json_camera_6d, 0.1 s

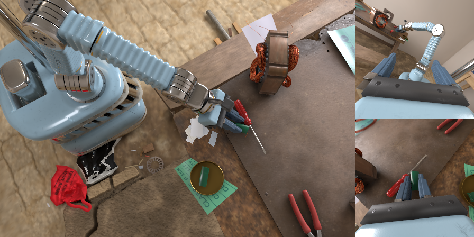R 169 17 780, 74 43 51, -30 90 -31, 22. L -284 -603 880, 34 90 -28, -87 19 -45, 94. Camera 1465, -6 -35 -94
{"right": {"position": [0.169, 0.017, 0.780], "rotation": [0.595, -0.077, -0.800, -0.304, 0.900, -0.313], "gripper": 0.022}, "left": {"position": [-0.284, -0.603, 0.880], "rotation": [0.347, -0.396, -0.850, -0.875, 0.190, -0.446], "gripper": 0.094}}

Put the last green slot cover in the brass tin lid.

{"right": {"position": [0.169, 0.016, 0.780], "rotation": [0.588, -0.076, -0.805, -0.304, 0.902, -0.308], "gripper": 0.022}, "left": {"position": [-0.284, -0.603, 0.880], "rotation": [0.346, -0.396, -0.850, -0.875, 0.190, -0.445], "gripper": 0.094}}
